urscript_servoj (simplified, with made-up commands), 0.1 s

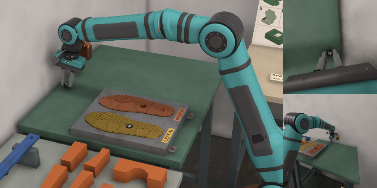R joints -3 20 83 2 65 81, 899 45 25, 20 4 -98, 96 19 20, 20. Camera -86 1304 930, 40 -76 -52, -89 -46 -1
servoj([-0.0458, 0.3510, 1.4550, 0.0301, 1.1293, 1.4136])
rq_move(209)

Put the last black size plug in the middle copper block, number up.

servoj([-0.0425, 0.3020, 1.4827, 0.0589, 1.1574, 1.2690])
rq_move(255)
